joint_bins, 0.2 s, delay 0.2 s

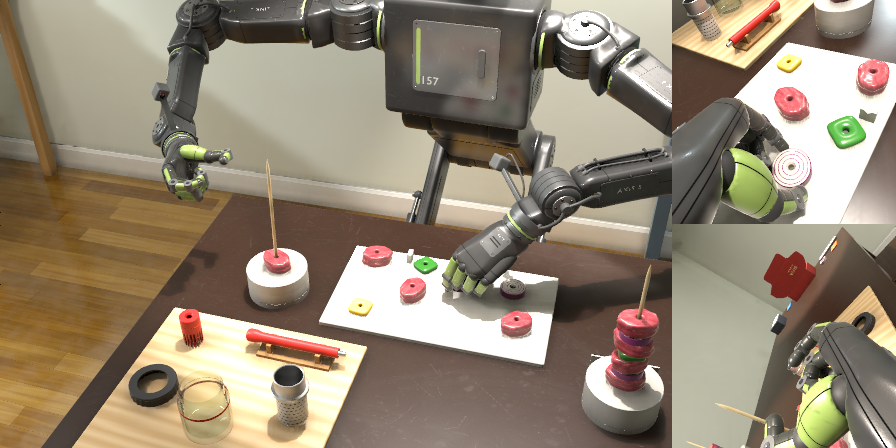R joints 80 81 -100 100 -141 -32 -41, 511 -285 212, 18 98 13, 98 -17 -6, 34, tips 16 13 109, 15 81 110, 7 43 74, -10 40 66, -21 39 60. L joints 67 58 -81 116 77 -44 31, 425 112 25, -21 -32 -93, -84 54 0, 24, tips 15 -19 125, 15 -73 125, 6 -44 74, -10 -40 66, -21 -39 59. Torso joints 287. Base. Camera 1466 360 917, -74 -34 -59, -38 92 -5

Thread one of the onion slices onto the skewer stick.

128 128 128 128 128 128 128 89 128 128 128 128 128 128 128 128 128 128 128 128 128 128 128 136 130 134 134 133 119 134 21 128 126 128 127 129 128 128 128 126 128 128 126 128 128 127 128 128 128 128
